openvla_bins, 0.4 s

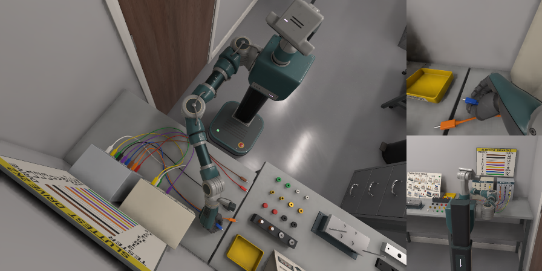R 64 398 919, 41 61 68, -64 72 -26, 8, tips 16 30 125, 15 63 125, 7 43 74, -10 40 66, -22 39 59. Base. Camera 1003, 6 -29 -95

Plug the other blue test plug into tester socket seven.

128 126 126 128 128 128 0 128 136 128 129 120 128 128 128 128 128 128 128 128 128 128 128 128 128
